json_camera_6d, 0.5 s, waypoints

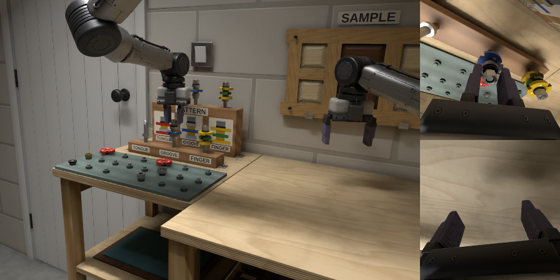R 352 -2 880, -3 97 24, 100 5 -7, 94. L -115 -65 1092, -2 97 24, 98 7 -18, 28. Base. Camera 325, 3 -97 -24
{"right": {"position": [0.352, -0.002, 0.880], "rotation": [0.080, -0.233, 0.969, 0.996, 0.047, -0.071], "gripper": 0.094}, "left": {"position": [-0.115, -0.065, 1.092], "rotation": [0.187, -0.229, 0.955, 0.982, 0.067, -0.176], "gripper": 0.028}, "base": [0.000, 0.000, 0.000]}

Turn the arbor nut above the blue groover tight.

{"right": {"position": [0.352, -0.002, 0.880], "rotation": [0.080, -0.233, 0.969, 0.996, 0.047, -0.071], "gripper": 0.094}, "left": {"position": [-0.115, -0.065, 1.092], "rotation": [-0.801, -0.164, 0.576, 0.598, -0.177, 0.782], "gripper": 0.028}, "base": [0.000, 0.000, 0.000]}
